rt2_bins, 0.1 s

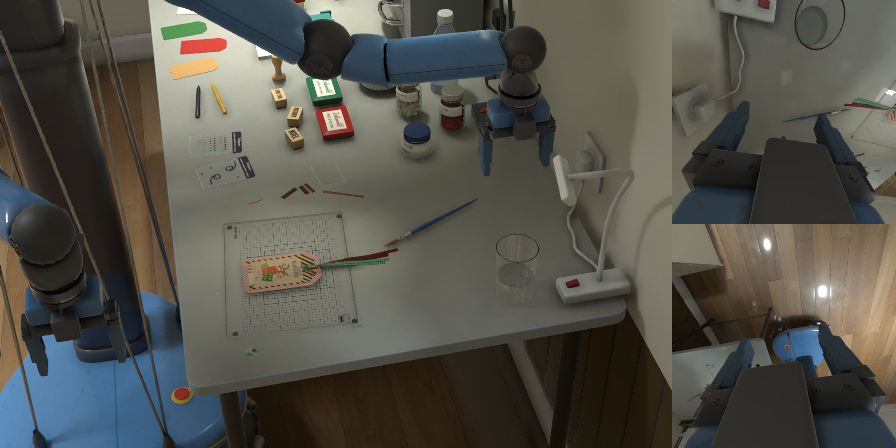R 632 78 270, 0 0 -100, 0 -100 0, 94. L 275 804 197, 0 0 -100, 0 -100 0, 94. Camera 1670 299 1341, -75 10 -66, 18 98 -5

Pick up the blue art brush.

0 128 128 125 128 128 128 0 128 128 125 128 128 128 0
